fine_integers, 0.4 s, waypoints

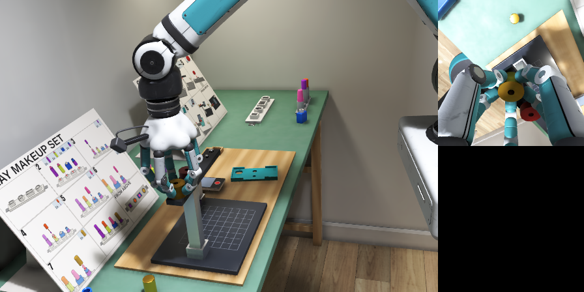R 599 70 227, 0 0 -100, -17 -99 0, 30, tips 0 -23 147, 22 -7 147, 13 19 146, -14 19 147, -23 -7 146. Base. Camera 343 847 670, 19 -89 -42, -98 -16 -10
59894,6974,22659,-31270,2615,17,2988,0,-2253,14653,2172,-692,14677,1326,1915,14628,-1363,1853,14685,-2259,-671,14649,0,0,0

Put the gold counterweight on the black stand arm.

59858,6953,23472,-31255,2745,-5,3359,0,-2480,14618,2298,-704,14685,1490,2110,14577,-1529,1966,14640,-2473,-725,14594,11,17,0
